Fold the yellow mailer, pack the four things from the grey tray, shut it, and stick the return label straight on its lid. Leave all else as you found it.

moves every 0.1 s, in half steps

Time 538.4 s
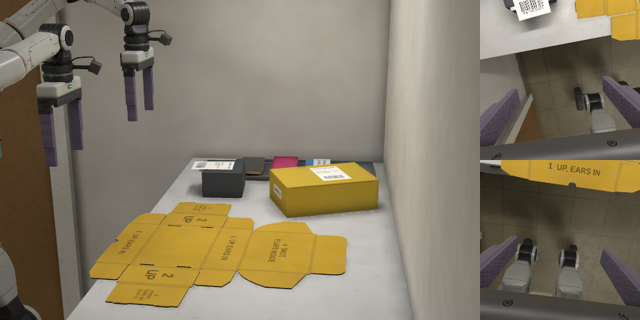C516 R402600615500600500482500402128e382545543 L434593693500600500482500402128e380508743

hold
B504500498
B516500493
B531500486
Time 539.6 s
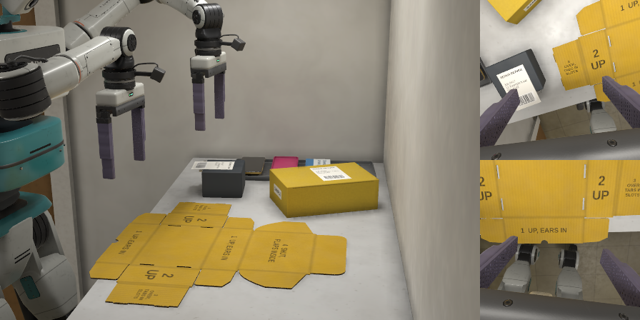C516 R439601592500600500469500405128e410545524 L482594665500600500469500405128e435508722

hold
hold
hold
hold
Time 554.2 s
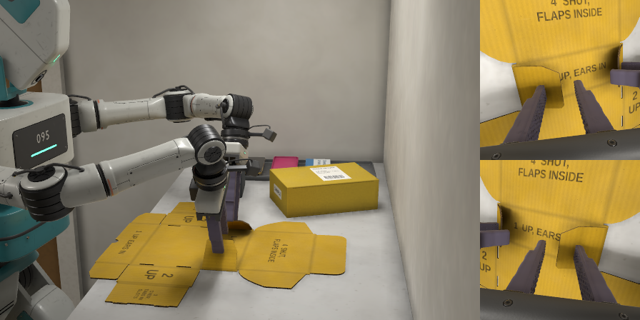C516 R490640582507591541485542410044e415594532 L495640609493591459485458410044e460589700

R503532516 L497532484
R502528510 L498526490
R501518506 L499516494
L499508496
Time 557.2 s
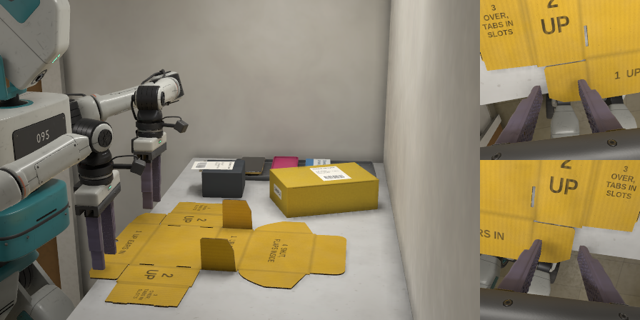C516 R431644563501600506483506402056e386592501 L445643645498600493484493402056e449582725

R500538502 L500538498500500498500
R500514510 L496516490
R501502516 L497504482
R502498514 L499496484
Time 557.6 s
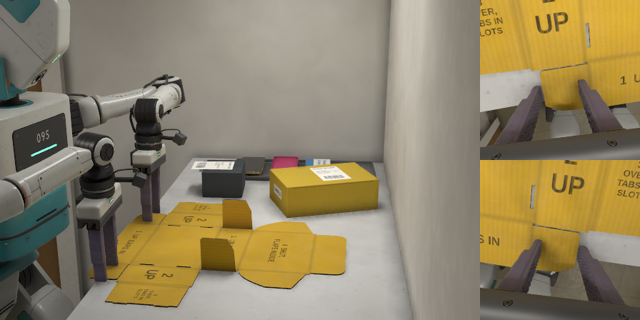C516 R431649565501600506484506402056e387594502 L444649644499600494483494402056e450584723

R503494506 L501492492
R501488506 L499486494
R501482508 L499482492
R502474512 L498474490e499482496
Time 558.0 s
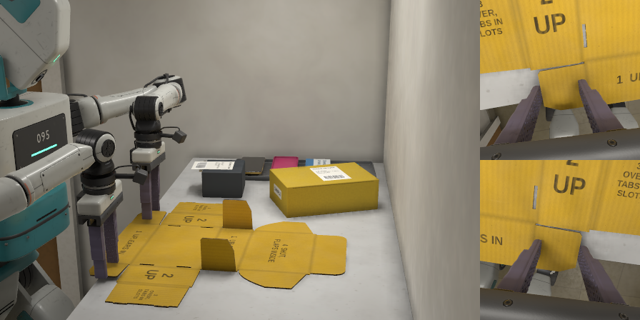C516 R432647565501600505483505402057e388593502 L444647643499600494484494402057e451583722

R503466516 L498466486e501478492
R504460524 L498462478e505478483
R505458530 L497460470
R506462539 L496460460
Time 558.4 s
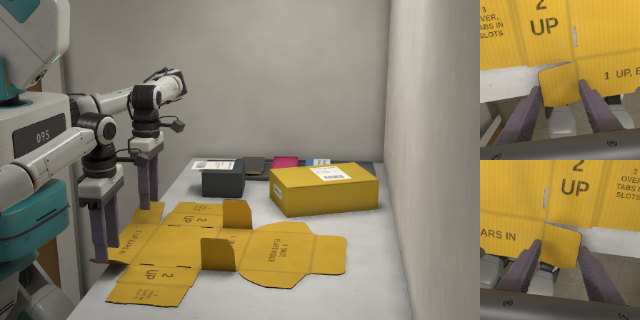C516 R432638569501600505483505402057e391589505 L444638640499600495484495401057e452577718

R507468545508498499493 L494466452494500501493
R508480551520498497500 L494480448480500503500
R509494553534498495487 L493492446466500505487
R510508559539500494500 L493508442461500506500
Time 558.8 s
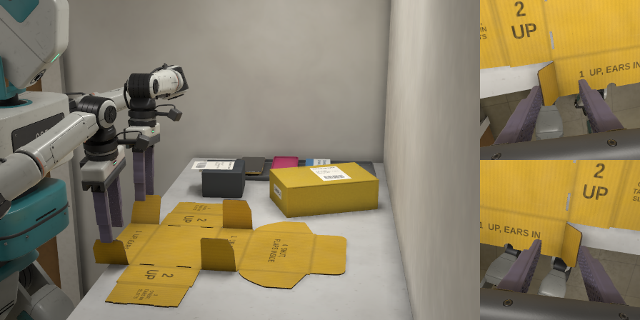C516 R434631577503599515484515403047e394588507 L442631632498599485484485402056e453576715

R510528559538498496500 L492526438461500506500
R508546551534498498500 L494546448467500507500
R506560538530500499500e470554480 L496558464473502506500
R505542534522500496500 L497538466478502502500
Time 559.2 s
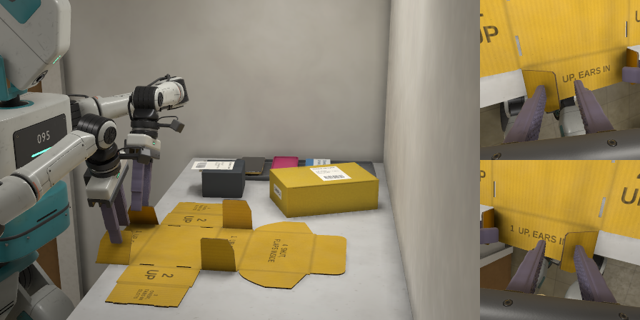C516 R436637588505592538485538409044e390597504 L441637620493592462485461409044e452585720

R502530526 L494530477e502512500
R503532520 L499532482
R504528512 L500528488
R501518506 L501518494500498500500
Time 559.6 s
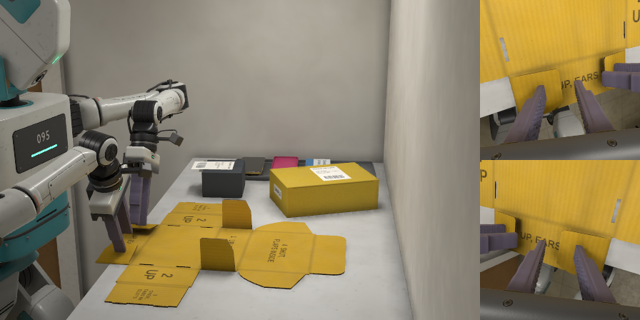C516 R436643592507591541485542410044e390601505 L440643616493591458485458411044e453587719

R501510504 L499510496
hold
hold
hold
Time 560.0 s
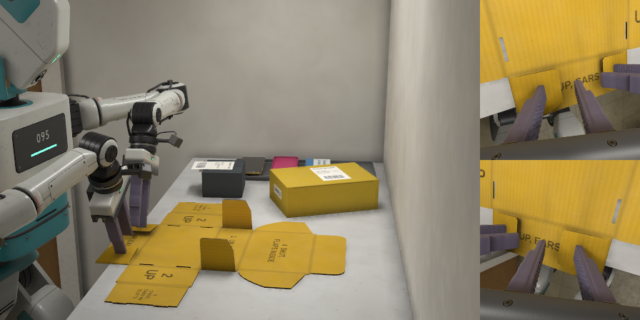C516 R436644593507591541485541410044e391601505 L440644616494591459485459410044e453587718

R495472472 L505470528
R490436441 L510436559
R487418423496500501500 L511420577504500499500
R489426419488500502526 L511426581512502500526
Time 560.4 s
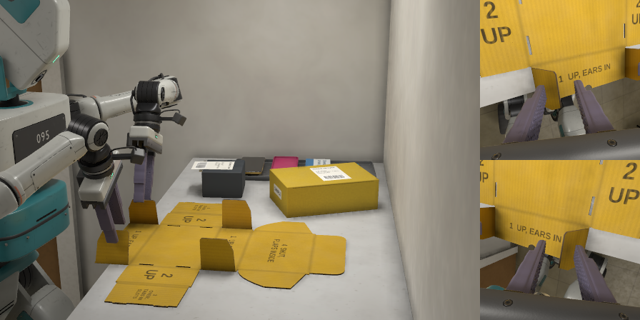C516 R434631580507592539485539409044e384596501 L442631629494592461485460409044e447584728

R495442410472500505500 L520442588528502497500
R503460404461500506500 L531460590539500494500e497458492
R528490408466500505500 L554490580534500495500
R555518412478500504500e509488507 L576518569522500498500
